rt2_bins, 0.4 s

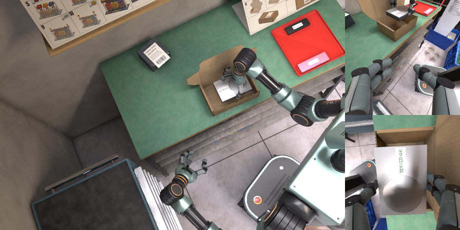R 541 -151 940, 9 18 -98, 88 -47 -1, 96, tips 0 -58 146, 12 56 147, -12 56 146. L 459 208 977, 13 -75 -64, -98 -17 0, 46, tips 0 32 145, 12 -30 147, -12 -31 147. Base. Camera 209 355 2571, 27 -14 -95, -77 -62 -13

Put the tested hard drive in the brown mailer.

0 135 124 100 128 128 128 90 128 128 128 128 128 128 128 128 128 128 128 128 128 128 128 162 128 128 128 128 128 128 128 128 128 128 128 128
